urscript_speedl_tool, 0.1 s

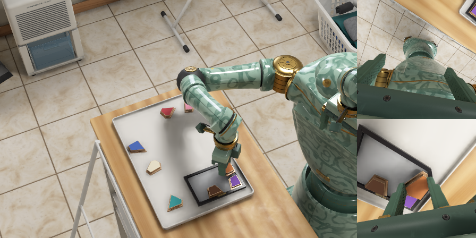R 84 1487 1030, 1 100 0, 37 0 93, 40. L 378 1230 932, 0 100 0, -65 0 76, 110. Camera 1530, -3 77 63, 100 4 0

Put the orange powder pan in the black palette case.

speedl(in_tool([0.002, -0.005, 0.006, 0.03, 0.08, 0.00]), a=5) # right
rq_move(177) # right
speedl(in_tool([0.000, 0.000, 0.000, 0.00, 0.00, 0.00]), a=5) # left
rq_move(0) # left
